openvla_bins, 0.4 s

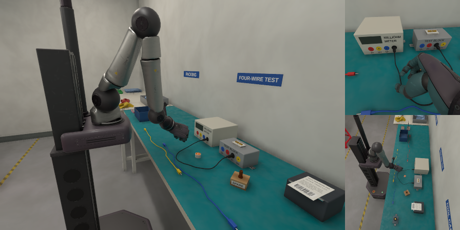R 42 119 899, -1 63 78, 100 0 1, 10, tips 15 29 124, 15 65 126, 6 43 74, -10 40 66, -21 39 60. Base. Camera 444, 1 -96 -27

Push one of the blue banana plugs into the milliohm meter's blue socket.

85 138 157 129 70 111 25 128 128 128 128 128 128 128 128 128 128 128 128 128 128 128 128 128 128
